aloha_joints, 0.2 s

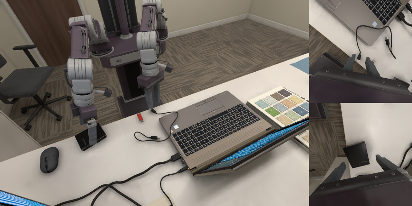R joints 10 60 46 -17 68 -107, 589 -348 56, 7 -28 -96, 97 23 1, 110. L joints -26 59 45 -1 66 57, 567 -55 61, 17 -6 -98, 49 -86 14, 38. Torso joints 498. Camera 1038 -205 555, -67 22 -71, 38 92 -8
[-0.457, 1.022, 0.786, -0.024, 1.154, 0.987, 0.34, 0.167, 1.040, 0.796, -0.294, 1.194, -1.874, 1.00, 0.498]

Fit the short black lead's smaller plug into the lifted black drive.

[-0.465, 1.078, 0.739, -0.040, 1.166, 0.990, 0.32, 0.176, 1.029, 0.876, -0.299, 1.123, -1.879, 1.00, 0.498]
